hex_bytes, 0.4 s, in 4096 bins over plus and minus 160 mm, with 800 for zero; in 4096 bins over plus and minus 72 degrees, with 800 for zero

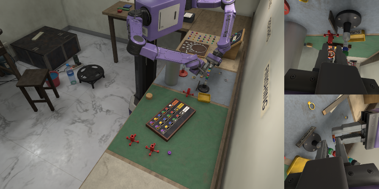R 395 786 1011, 54 71 44, 56 -70 44, 20. L 432 812 1040, -53 72 -43, 63 0 -78, 20. Base. Camera 930, -1 70 71, 100 1 0

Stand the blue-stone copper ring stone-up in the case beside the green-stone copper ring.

8017FB891800800800C887FC8008078017EA803FFF800800800
